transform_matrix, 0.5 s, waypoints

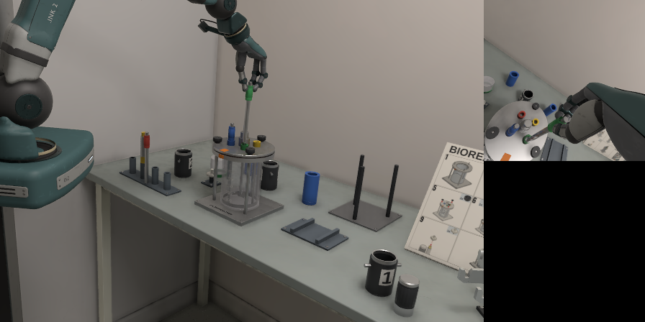R 489 377 363, 1 0 -100, 77 64 1, 9, tips 15 34 124, 24 57 126, 7 59 126. Base. Camera 533 -933 596, -4 95 -32, 100 6 7
matrix: -0.641 0.767 0.006 0.489 0.767 0.641 0.003 0.377 -0.001 0.006 -1.000 0.363; gripper: 0.009; thumb: 0.015 0.034 0.124; index: 0.024 0.057 0.126; middle: 0.007 0.059 0.126
base: 0.000 0.000 0.000

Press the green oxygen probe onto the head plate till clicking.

matrix: -0.632 0.775 0.024 0.487 0.775 0.631 0.030 0.376 0.008 0.038 -0.999 0.360; gripper: 0.000; thumb: 0.016 0.052 0.118; index: 0.022 0.049 0.123; middle: 0.006 0.049 0.121
